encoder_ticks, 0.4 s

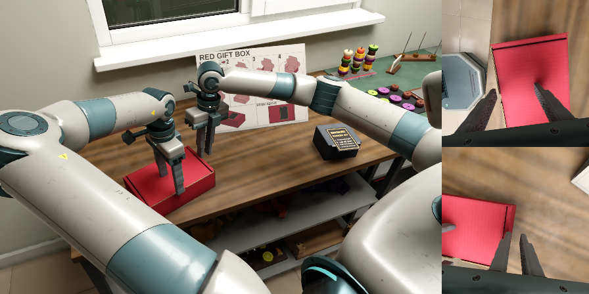R joints 79 13 -73 78 80 -95 58, 669 11 81, -1 13 -99, 10 -99 -13, 19. L joints 109 29 -119 98 -73 70 -23, 609 156 86, -5 0 -100, 99 9 -5, 80. Torso joints 616. Base. Camera 29 357 751, 63 -40 -67, -54 -84 0
2946,2191,1216,2941,2960,963,2705,19,3285,2380,692,3168,1214,2841,1786,80,616,0,0,2048

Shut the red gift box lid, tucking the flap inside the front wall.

2970,2197,1228,2949,2975,937,2712,20,3308,2395,704,3170,1245,2873,1766,80,616,0,0,2048
